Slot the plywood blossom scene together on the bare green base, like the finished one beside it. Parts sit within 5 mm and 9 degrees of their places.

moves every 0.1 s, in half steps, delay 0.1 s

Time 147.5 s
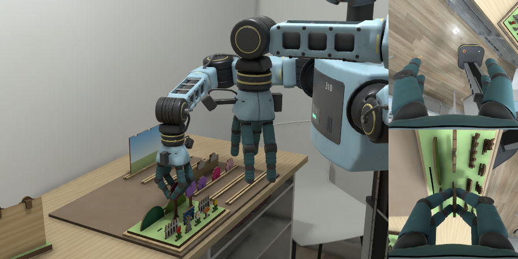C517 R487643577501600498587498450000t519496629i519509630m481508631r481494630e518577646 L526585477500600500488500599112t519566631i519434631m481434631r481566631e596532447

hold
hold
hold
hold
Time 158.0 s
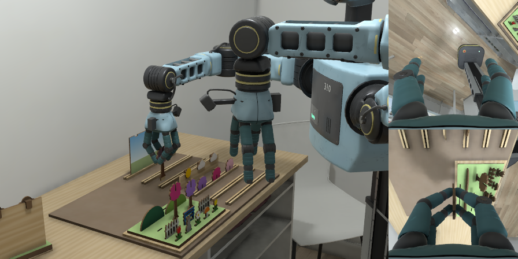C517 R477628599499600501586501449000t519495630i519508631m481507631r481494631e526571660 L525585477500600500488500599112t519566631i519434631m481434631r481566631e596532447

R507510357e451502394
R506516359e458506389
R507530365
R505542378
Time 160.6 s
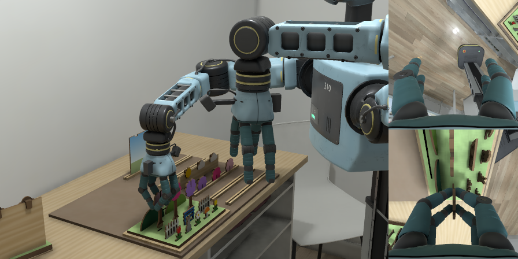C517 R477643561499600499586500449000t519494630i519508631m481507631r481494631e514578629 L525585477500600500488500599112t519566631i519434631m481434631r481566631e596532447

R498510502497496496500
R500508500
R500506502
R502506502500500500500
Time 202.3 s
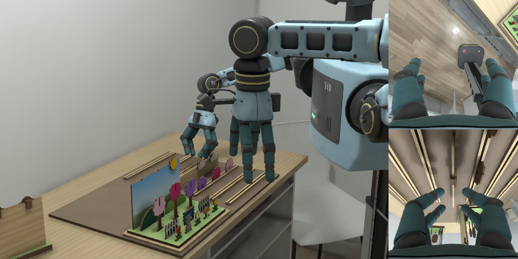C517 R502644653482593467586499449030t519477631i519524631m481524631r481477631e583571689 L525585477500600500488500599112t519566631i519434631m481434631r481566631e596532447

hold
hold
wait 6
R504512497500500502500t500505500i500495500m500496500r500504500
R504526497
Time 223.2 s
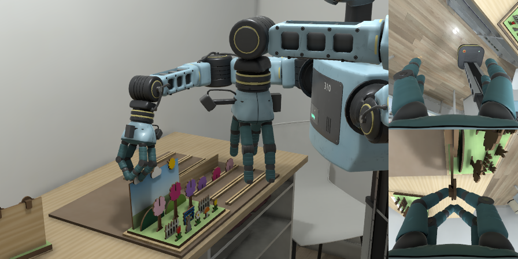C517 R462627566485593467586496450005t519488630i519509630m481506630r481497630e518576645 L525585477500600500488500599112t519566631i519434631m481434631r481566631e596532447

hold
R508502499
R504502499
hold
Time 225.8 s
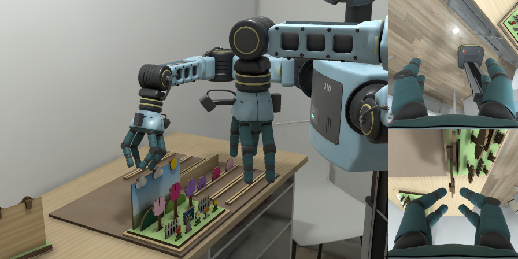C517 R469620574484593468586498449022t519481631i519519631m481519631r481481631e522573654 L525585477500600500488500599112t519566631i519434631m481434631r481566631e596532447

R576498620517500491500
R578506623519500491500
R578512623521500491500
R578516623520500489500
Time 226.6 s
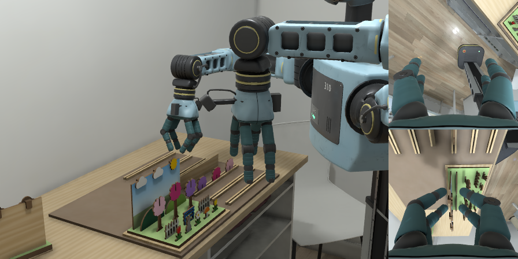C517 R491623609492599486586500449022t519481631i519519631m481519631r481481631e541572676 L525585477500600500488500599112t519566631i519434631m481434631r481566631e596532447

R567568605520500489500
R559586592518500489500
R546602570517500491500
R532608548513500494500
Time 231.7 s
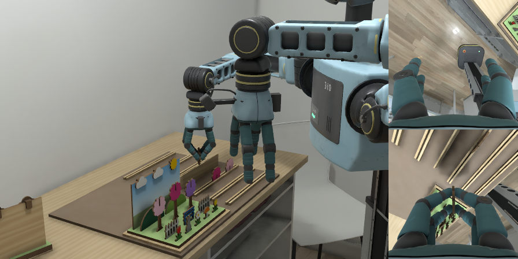C517 R503632619500600500599500516000t519494630i519507630m481507630r481493630e549574680 L525585477500600500488500599112t519566631i519434631m481434631r481566631e596532447

R493484455500450500500
R492486453498450500500
R492488453498448500500
R492492451498448502500
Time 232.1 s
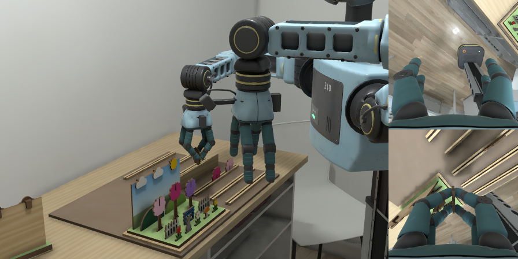C517 R501629612500600500591500542000t519494630i519507630m481507630r481493630e542573676 L525585477500600500488500599112t519566631i519434631m481434631r481566631e596532447

R492494451500450502500
R492496449500450502500
R491498447500450500500
R489506445498450500500
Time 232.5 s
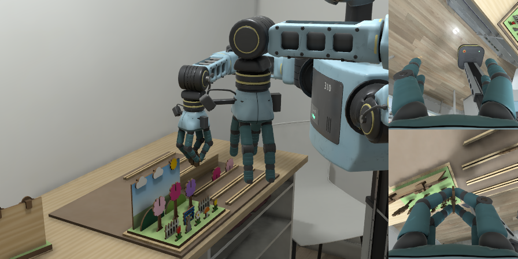C517 R499628604500600500576500565000t519494630i519507630m481507630r481493630e536573671 L525585477500600500488500599112t519566631i519434631m481434631r481566631e596532447

R491514445498452500500
R493532455498462500500
R495548468500476502500
R499552482t500523486i500465472
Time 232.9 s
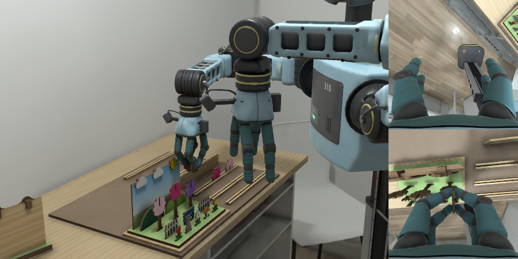C517 R497630596500600500556500583000t519494630i519507630m481507630r481493630e530574665 L525585477500600500488500599112t519566631i519434631m481434631r481566631e596532447

R501544494
R502528498498498500500
hold
hold
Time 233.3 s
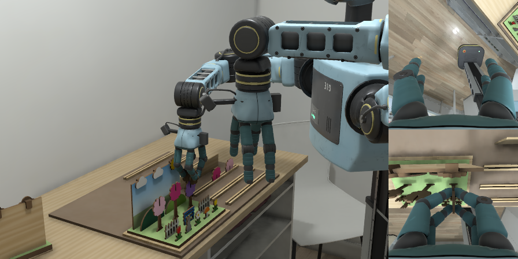C517 R497637593500600500552500585000t519494630i519507630m481507630r481493630e528576663 L525585477500600500488500599112t519566631i519434631m481434631r481566631e596532447

hold
hold
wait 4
R502502502502500500500
R504506501506500497500
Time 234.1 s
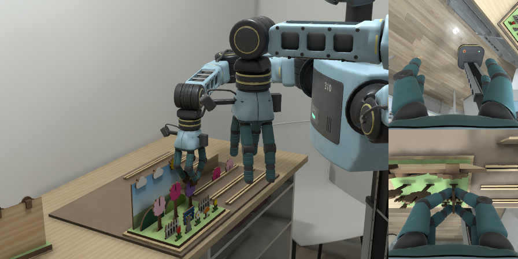C517 R497638593500600499551501586000t519494630i519507630m481507630r481493630e528577663 L525585477500600500488500599112t519566631i519434631m481434631r481566631e596532447

R504508501
R504512501
R502512502
R503512504
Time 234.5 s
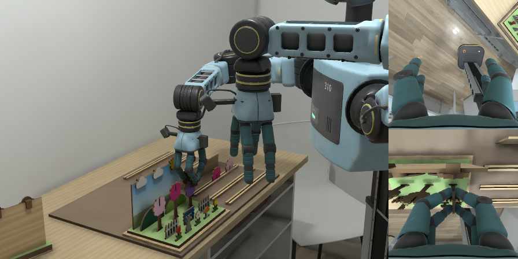C517 R497639593501600502551498586000t519494630i519507630m481507630r481493630e527577662 L525585477500600500488500599112t519566631i519434631m481434631r481566631e596532447

R503512504
R503512504
R502514502
R502516502
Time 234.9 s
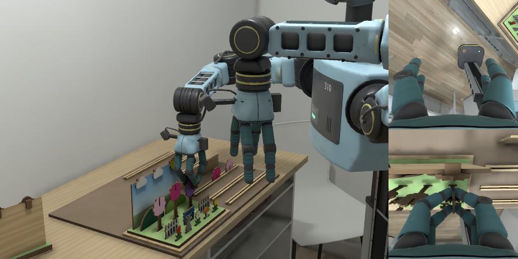C517 R497641593501600502551498586000t519494630i519507630m481507630r481493630e527577662 L525585477500600500488500599112t519566631i519434631m481434631r481566631e596532447

R502516502
R502516502500500500500
R502516502
R502516502
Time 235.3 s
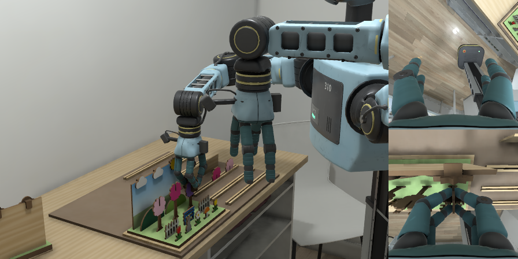C517 R497643593501600502551498586000t519494630i519507630m481507630r481493630e527578662 L525585477500600500488500599112t519566631i519434631m481434631r481566631e596532447

R502516502
R502516502t500522487r500535472e497498496
hold
hold
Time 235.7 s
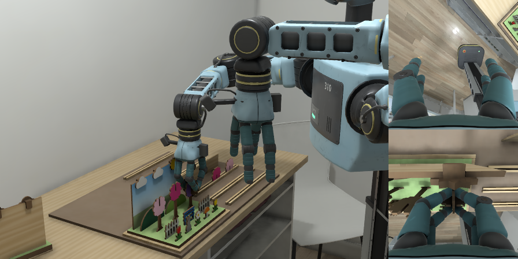C517 R497645593501600502551498586000t519494630i519507630m481507630r481493630e527579661 L525585477500600500488500599112t519566631i519434631m481434631r481566631e596532447

R503504504
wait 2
Rt500517491i500472481m500472481r500528481
R500500502t500506497i500489495m500490495r500510495
Rt500499500i500501500m500501500r500499500
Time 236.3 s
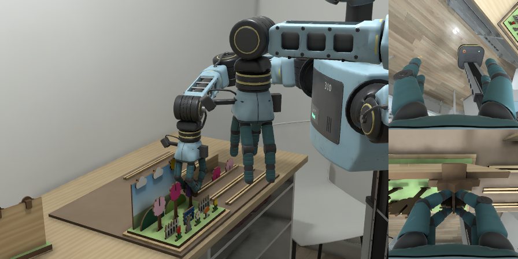C517 R497646593501600502551498586000t519493630i519507630m481507630r481493630e527578661 L525585477500600500488500599112t519566631i519434631m481434631r481566631e596532447

Rt500497500i500503500m500503500r500497500
Rt500496500i500505500m500505500r500495500
R502498502t500490500i500510500m500510500r500490500
R502488502t500491501
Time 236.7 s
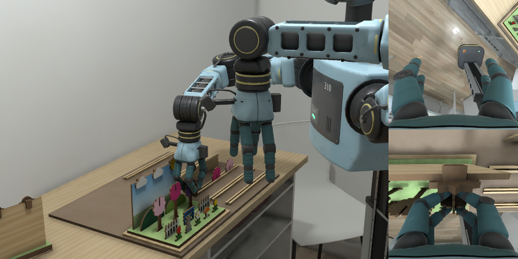C517 R497646593501600502551498586006t519489630i519511630m481511630r481489630e527578661 L525585477500600500488500599112t519566631i519434631m481434631r481566631e596532447

R505474503m500506501
R503452504r500497501
R505434507500502500500
R508428523500512500500
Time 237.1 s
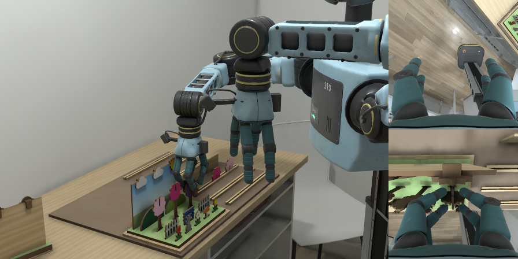C517 R497641593501600502551498586021t519481631i519519631m481519631r481481631e527577662 L525585477500600500488500599112t519566631i519434631m481434631r481566631e596532447

R514432538500526500500i500500501
R521448555500538500500
R525462565500544500500
R525476569500548500500
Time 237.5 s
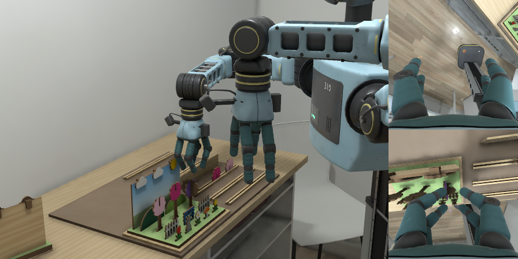C517 R499631599501600501562498578021t519481631i519519631m481519631r481481631e531574666 L525585477500600500488500599112t519566631i519434631m481434631r481566631e596532447

R523486569500548500500
R523492567502550500500
R523496565502550500500
R524498563502550500500
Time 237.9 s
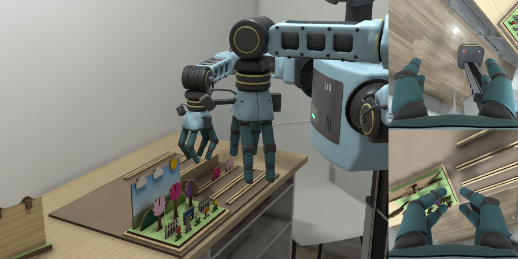C517 R503629610501600501581499559021t519481631i519519631m481519631r481481631e540573674 L525585477500600500488500599112t519566631i519434631m481434631r481566631e596532447

R522498563500548500500
R522500563500548500500
R522502563500548500500
R524504561500550500500
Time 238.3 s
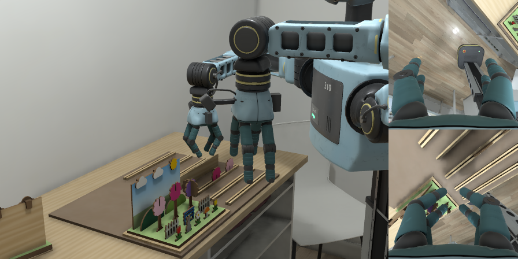C517 R506629619501600501593499536021t519481631i519519631m481519631r481481631e549573681 L525585477500600500488500599112t519566631i519434631m481434631r481566631e596532447

R522506561500550500500
R522508561500550500500
R522510561500548500500
R522512561500548500500
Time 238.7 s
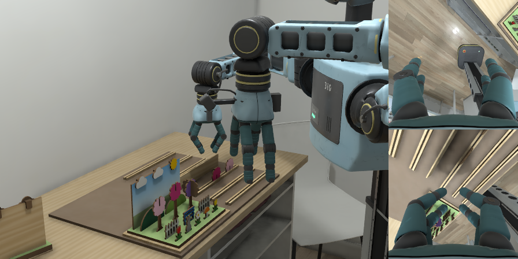C517 R510630629501600500600499509021t519481631i519519631m481519631r481481631e560573685 L525585477500600500488500599112t519566631i519434631m481434631r481566631e596532447

R524516561502548500500
R524522561502550500500
R522526559502550500500
R521536557500550502500
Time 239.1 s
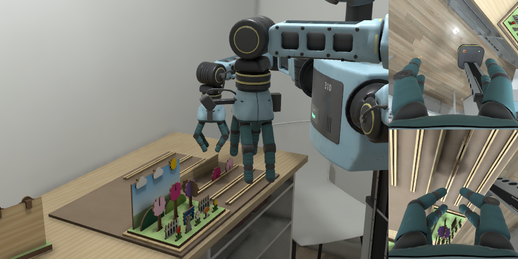C517 R513633639501600500598499482021t519481631i519519631m481519631r481481631e570572688 L525585477500600500488500599112t519566631i519434631m481434631r481566631e596532447

R519546554500548502500
R517560544500546502500
R514570534500542500500
R509568521500530500500
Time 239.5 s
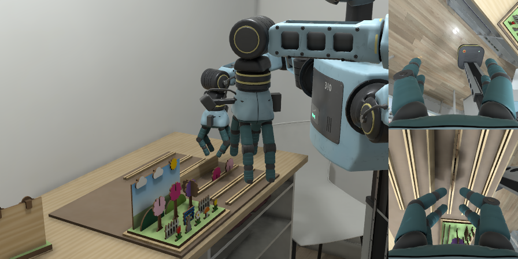C517 R516640647500600500591500457021t519481631i519519631m481519631r481481631e578572689 L525585477500600500488500599112t519566631i519434631m481434631r481566631e596532447

R506560511
R505540505
hold
hold
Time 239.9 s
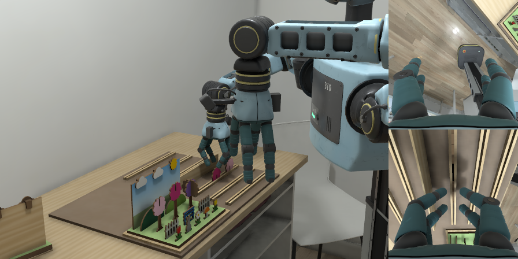C517 R517650649500600500586500449021t519481631i519519631m481519631r481481631e578572689 L525585477500600500488500599112t519566631i519434631m481434631r481566631e596532447

hold
hold
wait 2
R502514498t500505500i500494500m500495500r500506500
R502530498
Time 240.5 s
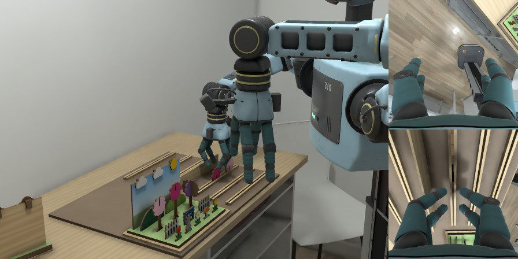C517 R517650649500600500586500449021t519481631i519519631m481519631r481481631e578572689 L525585477500600500488500599112t519566631i519434631m481434631r481566631e596532447

R502538498t500505500i500494500m500494500r500506500
R502538498t500505500i500494500m500494500r500506500
R502530500t500505500i500494500m500495500r500506500
R502522500t500505500i500494500m500494500r500506500
